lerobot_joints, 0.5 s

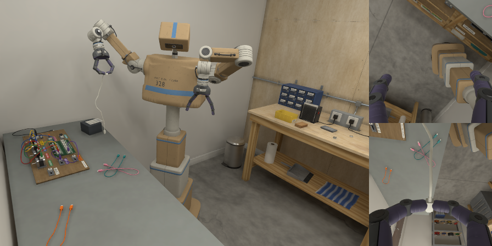R joints -7 135 30 109 -45 52 11, 369 -285 523, 25 41 -88, -85 52 0, 6, tips 0 -13 130, 0 10 130. L joints 130 40 -104 124 -84 32 -98, 313 263 379, 0 0 -100, 0 -100 0, 126, tips 0 75 146, 0 -74 147. Torso joints 717. Base. Camera 1541 517 814, -89 -25 -38, -29 95 6
{"right_j1.pos": -6.9, "right_j2.pos": 135.3, "right_j3.pos": 30.3, "right_j4.pos": 109.1, "right_j5.pos": -45.4, "right_j6.pos": 51.9, "right_j7.pos": 11.2, "right_grip.pos": 5, "right_thumb_x.pos": 0.0, "right_thumb_y.pos": -12.9, "right_thumb_z.pos": 129.5, "right_index_x.pos": 0.0, "right_index_y.pos": 10.1, "right_index_z.pos": 130.5, "left_j1.pos": 130.0, "left_j2.pos": 40.3, "left_j3.pos": -104.2, "left_j4.pos": 123.9, "left_j5.pos": -83.5, "left_j6.pos": 31.7, "left_j7.pos": -98.3, "left_grip.pos": 100, "left_thumb_x.pos": 0.0, "left_thumb_y.pos": 74.6, "left_thumb_z.pos": 146.0, "left_index_x.pos": 0.0, "left_index_y.pos": -74.0, "left_index_z.pos": 146.6, "t1.pos": 716.8, "forward.pos": 0.0, "left.pos": 0.0, "turn_left.pos": 0.0}

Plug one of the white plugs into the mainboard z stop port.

{"right_j1.pos": -6.9, "right_j2.pos": 135.3, "right_j3.pos": 30.3, "right_j4.pos": 109.1, "right_j5.pos": -45.4, "right_j6.pos": 51.9, "right_j7.pos": 11.2, "right_grip.pos": 0, "right_thumb_x.pos": 0.0, "right_thumb_y.pos": 1.4, "right_thumb_z.pos": 119.5, "right_index_x.pos": 0.0, "right_index_y.pos": -13.9, "right_index_z.pos": 111.5, "left_j1.pos": 130.0, "left_j2.pos": 40.3, "left_j3.pos": -104.2, "left_j4.pos": 123.9, "left_j5.pos": -83.5, "left_j6.pos": 31.7, "left_j7.pos": -98.3, "left_grip.pos": 100, "left_thumb_x.pos": 0.0, "left_thumb_y.pos": 74.6, "left_thumb_z.pos": 146.0, "left_index_x.pos": 0.0, "left_index_y.pos": -74.0, "left_index_z.pos": 146.6, "t1.pos": 716.8, "forward.pos": 0.0, "left.pos": 0.0, "turn_left.pos": 0.0}
